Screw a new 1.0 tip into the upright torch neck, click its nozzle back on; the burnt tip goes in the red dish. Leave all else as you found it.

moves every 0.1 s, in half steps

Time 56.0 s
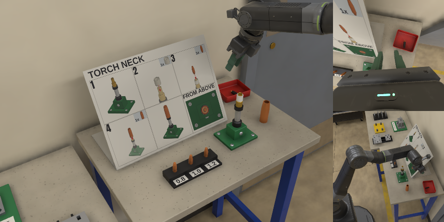C536 R549645505473593525568500574030e617560420

R460456421496486495500
R454474411496484495500
R451488405496482495500
R452496403496482495500
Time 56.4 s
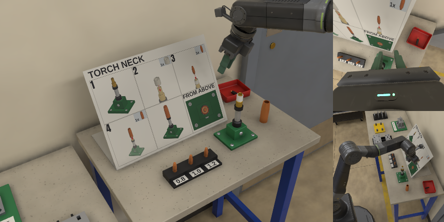C536 R539638487474594519558500581030e616556411

R452502403495482493500
R452508403495482493500
R454520407495482493500
R458532409494484490500
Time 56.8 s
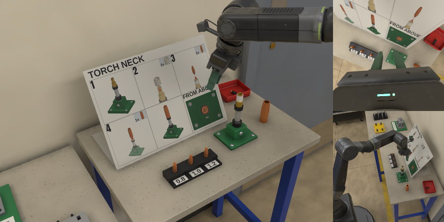C536 R529641466477596513547499588030e611556403

R460544413494484487500
R460552417494484487500
R462556418492484486500
R464558419493486484500
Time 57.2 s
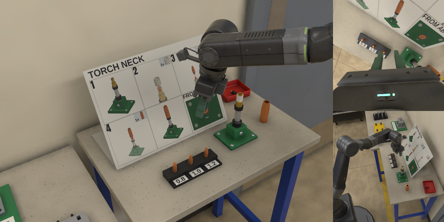C536 R519652448486599506536500593030e602561398

R469560426495486485500
R473562438494488487500
R484558456495492488500
R493552473496496491500
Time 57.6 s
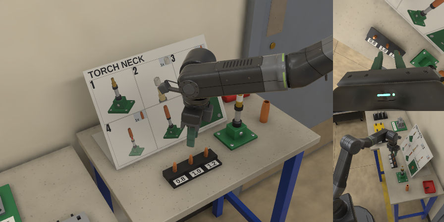C536 R513665435496600502528500596030e592570395

R499538486497498494500
R502522497498500496500
R503510499
R502502501500500500500
